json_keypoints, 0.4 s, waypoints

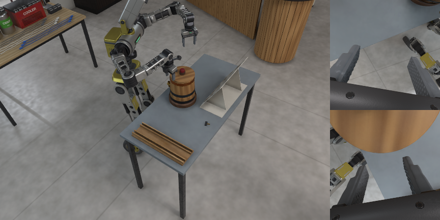R 403 -184 284, 1 17 -98, 86 -50 -8, 54. L 460 140 347, 0 -1 -100, -83 -56 0, 75. Base. Camera 853 -1574 1499, -24 64 -73, 96 29 -6
{"right": {"points": [401.9, -204.6, 402.2, 370.7, -165.1, 287.1, 434.7, -202.2, 281.0]}, "left": {"points": [459.3, 140.3, 467.5, 420.2, 113.2, 347.5, 499.1, 166.0, 347.4]}, "base": [0.0, 0.0, 0.000]}

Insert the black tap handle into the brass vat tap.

{"right": {"points": [486.9, -257.9, 374.2, 459.3, -237.5, 252.7, 537.4, -233.1, 261.2]}, "left": {"points": [459.9, 141.1, 460.8, 420.6, 114.5, 340.8, 499.5, 167.3, 340.9]}, "base": [0.1, 0.0, 0.000]}
